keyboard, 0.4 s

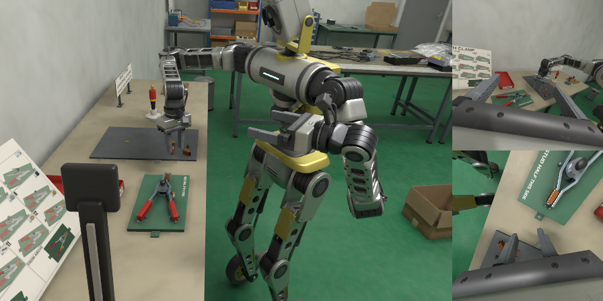R -151 553 1014, 0 100 0, -72 0 -70, 39. L 108 301 689, -84 7 53, 53 -2 85, 110. Base. Camera 648, 3 48 88, 100 -6 0

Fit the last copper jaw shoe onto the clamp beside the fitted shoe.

R> d12 f14 w51 e38
